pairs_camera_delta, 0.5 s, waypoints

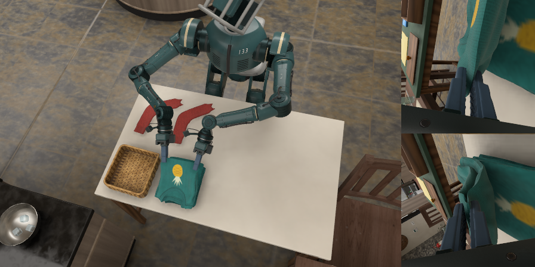R -160 116 1379, -2 99 12, 21 -11 97, 7. L -20 147 1354, -29 94 18, 21 -12 97, 7. Base. Camera 1407, -8 -46 -88

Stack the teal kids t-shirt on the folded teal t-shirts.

R: position x=+13 y=-4 z=+70 grip=-3 | L: position x=+14 y=-4 z=+70 rotation rx=-2.5 ry=-0.3 rz=+0.6 grip=-6 | base forward=+0 left=+1 turn_left=+0.0
